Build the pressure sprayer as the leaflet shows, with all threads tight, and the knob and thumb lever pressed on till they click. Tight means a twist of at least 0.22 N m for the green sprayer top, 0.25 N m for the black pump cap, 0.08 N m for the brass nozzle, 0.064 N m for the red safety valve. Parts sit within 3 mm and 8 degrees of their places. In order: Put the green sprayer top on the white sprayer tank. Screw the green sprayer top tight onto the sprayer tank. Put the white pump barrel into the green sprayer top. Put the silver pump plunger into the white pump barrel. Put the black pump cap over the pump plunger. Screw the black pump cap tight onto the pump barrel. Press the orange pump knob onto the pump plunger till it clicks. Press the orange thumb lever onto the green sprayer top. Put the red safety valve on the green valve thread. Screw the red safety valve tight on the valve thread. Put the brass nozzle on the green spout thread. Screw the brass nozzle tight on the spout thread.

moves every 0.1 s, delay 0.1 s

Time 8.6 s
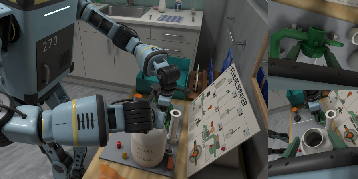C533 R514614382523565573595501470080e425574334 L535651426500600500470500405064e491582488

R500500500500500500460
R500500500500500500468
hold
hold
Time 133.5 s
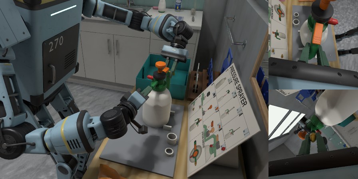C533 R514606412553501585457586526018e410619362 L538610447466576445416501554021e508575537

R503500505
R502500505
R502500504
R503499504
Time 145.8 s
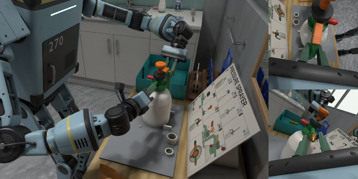C533 R517606416554500584553422466031e413612353 L538610446466576445416501554021e508575537

R500500500470500454500
R500501501471500455500
R500500501471500455500
R500500500471500454500e501506510
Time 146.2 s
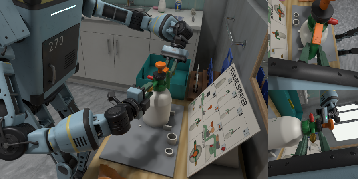C533 R517606416554500584488401508031e413616358 L538610446466576445416501554021e507575537

R500500500471499454500
R500500500471500455500
R500500501471500455500
R500500501470500454500
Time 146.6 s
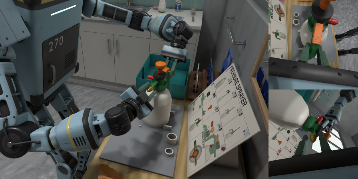C533 R517606416553500585431442544031e413619363 L538610446466576445416501554021e507575537

R500500500470500454500
R500500500471500455500
R500500500473500458500e500503505
R500500500483500473500
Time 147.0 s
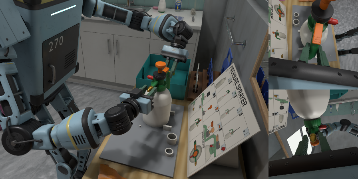C533 R517606416553501585417520552031e413621368 L538610446466576445416501554021e507575537

hold
hold
R500500500500500500500
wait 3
R501500499501500500477
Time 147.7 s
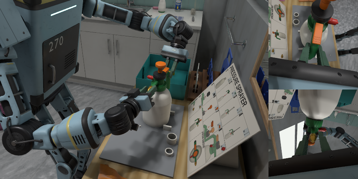C533 R517606416553501585422538549031e413622368 L538610446466576445416501554021e508575537

hold
R500500500
hold
R500500500502500504500
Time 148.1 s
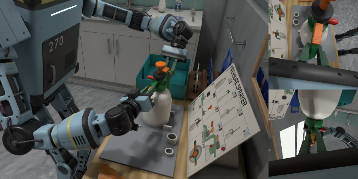C533 R517607416553500585422538549017e413622369 L538610446466576445415501553021e508575537

R500500500513500521500
R500500500525500539500
R500500500530500548500
R500499500531499549500
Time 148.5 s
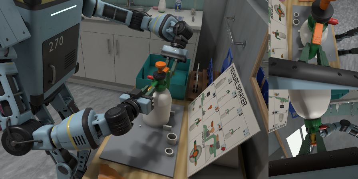C533 R517607416553500585415502553017e413621367 L538610446466576445415501553021e508575537

R500499500532500549500e500493487
R500499500532500550500
R500499500532500550500
R500499500532500549500
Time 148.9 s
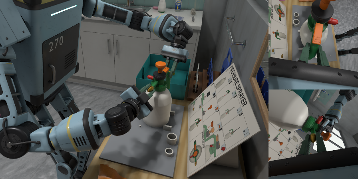C533 R517606416553500585445424535017e413618362 L538610446466576445415501553021e508575537

R500499500532500549500
R500499500532500549500
R501499500532500549500e501490485
R501499499532500550500
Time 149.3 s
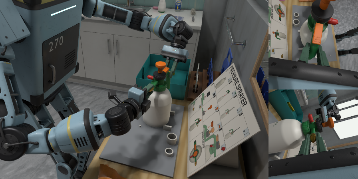C533 R517606416553500585515401491017e413615357 L538610446466576445415501553021e508575537

R500499499532500550500
R500499500532501549500
R500499500532501549500
R500499499532501549500e503485484
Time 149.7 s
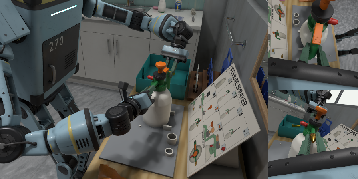C533 R517606416553500585569442457017e414610350 L538610446466576445415501553021e508575537

R501499499532501549500
R501500499532500549500
R500500500532500549500
R500500500531501549500
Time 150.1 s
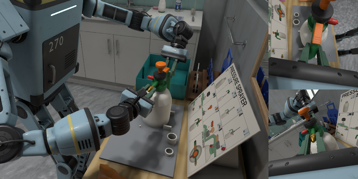C533 R517606416553500585579537451017e416604344 L538610446466576445415501553021e508575537

R500500500532501550500
R500500499530500547500e506482488
R500500499522500534500
R500500499513500520514
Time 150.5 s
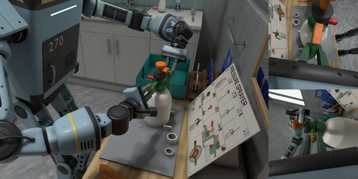C533 R517606416553500585527595483017e418597339 L538610446466576445415501553021e508575537

R500500500506501509500
hold
R500500501500500500500
R500500500498499496500
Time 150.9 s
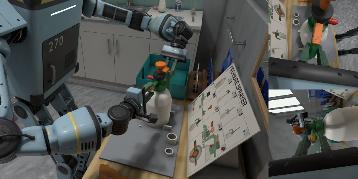C533 R517606416554500584508600494031e419595338 L538610446466576445415501553021e507575537

R500500500487500479500
R500500500475500461500
R499499501469500453500
R500500500468500451500
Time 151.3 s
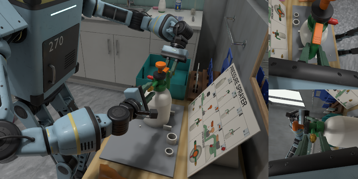C533 R517606416554500584537590476031e418598340 L538610446466576445416501554021e507575537

R500500501469500451500e495515512
R500500500469500451500
R500499501469500451500
R500500500469500451500
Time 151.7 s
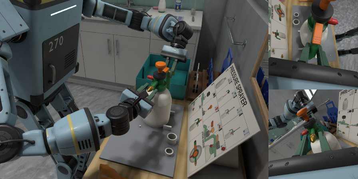C533 R517606416554500584582523448031e415605345 L538610446466576445416501553021e507575537

R500500500469500451500
R500500501469500451500e497512513
R500500501469500451500
R500500500469500451500
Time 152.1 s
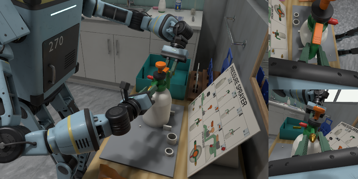C533 R517606416553500585567440457031e414611352 L538610446466576445416501553021e508575537

R500500500469500451500
R499500501469500451500
R500500501468500451500e499507511
R500500501468500451500
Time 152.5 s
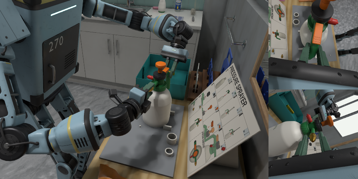C533 R517606416553500585504400497031e413616359 L538610446466576445416501554021e508575537

R500500500469500451500
R500501501469500451500
R500501500469500451500e500505509
R500500500469500451500
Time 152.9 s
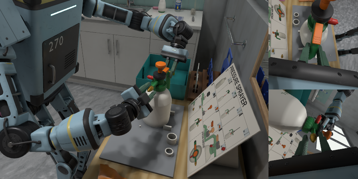C533 R517607416553500585438432539031e413619364 L538610446466576445416501554021e508575537

R500500500469500450500
R500500500471500454500
R500500500481500472500
R500500500493500489500
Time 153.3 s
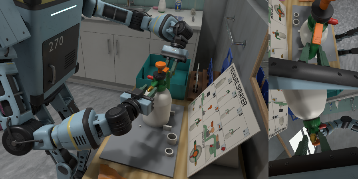C533 R517606416553500585415502553031e413621368 L538610446466576445416501554021e508575537

hold
hold
R500500500500500501477
hold
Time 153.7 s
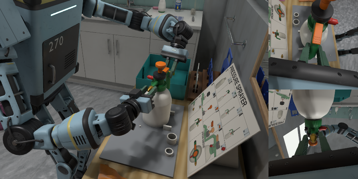C533 R517607416553500585417523551031e413622369 L538610446466576445416501554021e508575537

hold
hold
R500500500502500503500
R500499500513500519500
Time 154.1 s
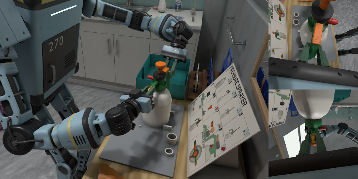C533 R517607416553501585417522551017e413621368 L538610446466576445416501554021e508575537

R500499500524500537500
R500499500529500545500e499494488
R500499500529500547500
R500499500530500547500
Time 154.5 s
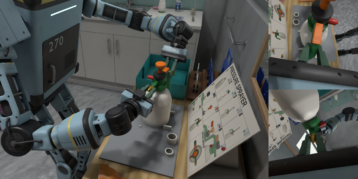C533 R517607416553500585419468550017e413620366 L538610447466576445416501554021e508575537

R500499500530501547500
R501499500530501547500
R501499500530500547500
R501499500530500547500
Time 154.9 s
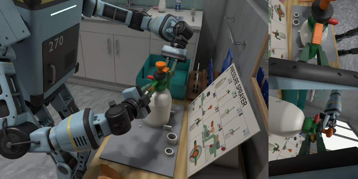C533 R517606416553501585467408521017e413618361 L538610446466576445415501553021e507575537

R500499500530501546500e500491486
R500499500530501546500
R500499499530500547500
R500499499531500547500
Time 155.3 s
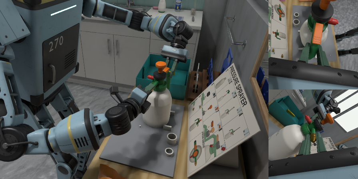C533 R517606416553500585535409478017e413614355 L538610446466576445415501553021e507575537

R501499500530501547500
R500499500530501546500
R500499500531501546500e503487485
R501500499531501546500
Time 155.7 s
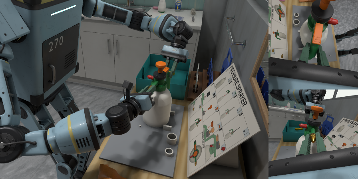C533 R517606416553501585578460451017e414609350 L538610446466576445415501553021e507575537

R501500499529500545500
R500500499525500540500
R500500500521501533500
R500501500517501526500
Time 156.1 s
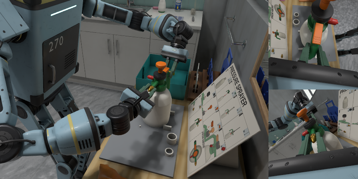C533 R517606416554500584575545452018e416604344 L538610446466576445415500553021e508575537

R500501500513500520500
R500501500507500511500
hold
hold
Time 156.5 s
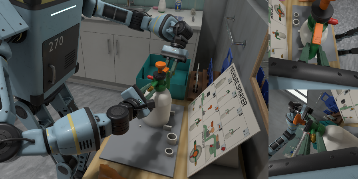C533 R517606416554500584557573463018e417601342 L538610446466576445416501554021e508575537

R500500500503500506500
R500500500508500513500
R500500500510500515500
R500500500510500515500
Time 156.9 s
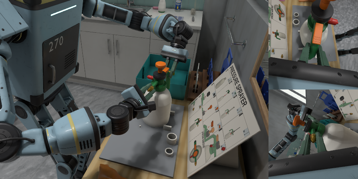C533 R517606416554500584552578466017e417600341 L538610446466576445416501554021e508575537

R500500500510500516500
R500500500510500516500
R500500500506500511500
R500500500502500504500
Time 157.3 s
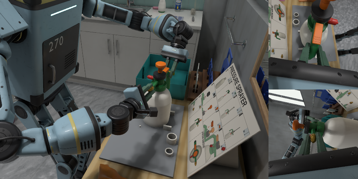C533 R517606416554500584530593480018e418599340 L538610446466576445416501554021e508575537

hold
hold
R500500500503500504500
R500500500505500507500
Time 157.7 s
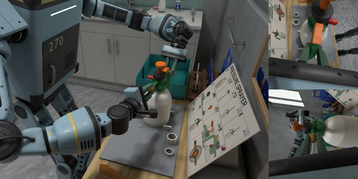C533 R517606416554501584527595482018e418598340 L538610446466576445416501554021e508575537

R500500500505500509500
R500500500505500508500
R500500500504500505500
hold
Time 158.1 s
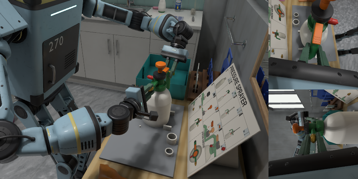C533 R517606416554500584517598489018e418597339 L538610446465576445416501554021e508575537

hold
R500499500500500501515
R500499500500500501512
R500500500500500500500
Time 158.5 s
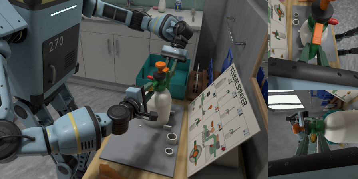C533 R517606416554500584515598490028e418597339 L538610446466576445416501554021e508575537

hold
R500500500494500490500
R500500500483500474500
R500500500476500462500e496510507
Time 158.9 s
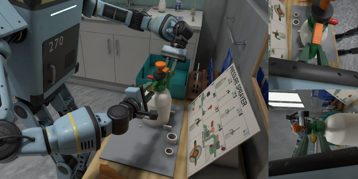C533 R517606416554500584526595483030e418598340 L538610446466576445416501554021e508575537

R500499500473500458500
R500500500473500458500
R500500500473500458500
R500500500479500468500
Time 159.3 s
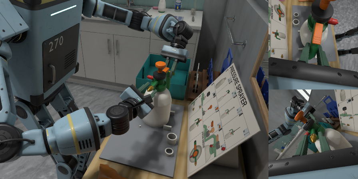C533 R517606416554500584574549453030e416603343 L538610446466576445416501554021e508575537

R500500500490500484500
hold
hold
hold
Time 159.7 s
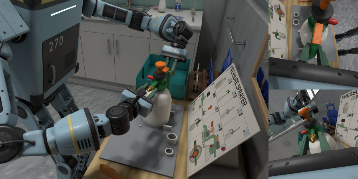C533 R517606416554500584582524448030e415606346 L538610446466576445416501554021e508575537

R499500499
R498500499500500500478
hold
hold
hold
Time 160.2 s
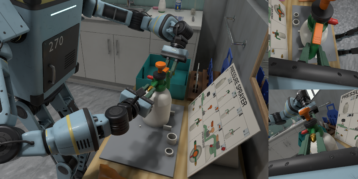C533 R517606416554500584582524448017e415606346 L538610446466576445416501554021e508575537

R500500500500500501500
R500500500504500506500
R500500500507500512500
R500500500509500515500
R500500500510500515500
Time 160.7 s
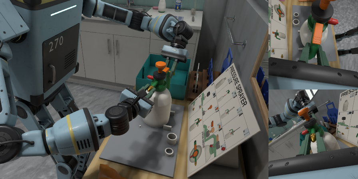C533 R517606416554500584580533449017e415605345 L538610446466576445416501554021e508575536

R500501500509500514500
R500500499509500514500
R500500500509500514500
R500500500509500514500
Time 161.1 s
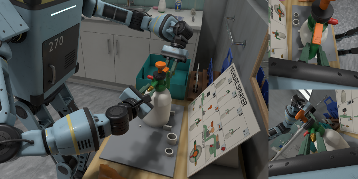C533 R517606416554500584570555455018e415603343 L538610446466576445416501554021e508575537

R500500500505500509500
hold
hold
R500500500504500506500
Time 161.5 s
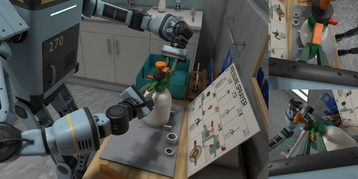C533 R517606416554501584562567460018e416602342 L538610447466576445416501554021e508575537

R500500500508500511500
R500500500509500513500
R500500500508500514500
R500500500508500514500
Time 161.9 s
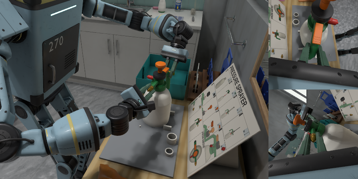C533 R517606416554500584553578467017e416601342 L538610447466576445416501554021e508575537

R500500500509500514500
R499500500509500514500
R500500500509500514500e502493495
R500500500506500509500
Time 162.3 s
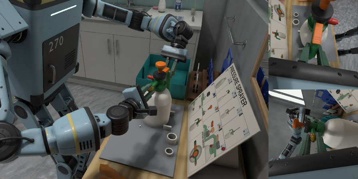C533 R517606416553501584536591477017e417599340 L538610446465576445416500554021e508575536

hold
hold
R500500500500500501523 L500500500500500500533
hold
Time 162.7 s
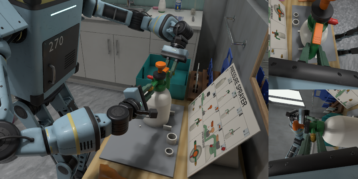C533 R517606416554500584529594481018e417598340 L538610446465576445416500554021e508575536

hold
hold
hold
hold
